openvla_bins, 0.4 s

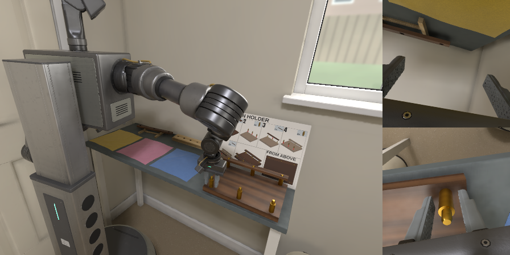R 87 236 850, 3 87 48, -90 -19 40, 34. L -489 -40 1303, 42 20 88, -88 -15 45, 110. Base. Camera 576, 3 -93 -37

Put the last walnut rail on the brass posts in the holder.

129 99 119 128 128 128 80 128 128 128 128 128 128 255 128 128 128
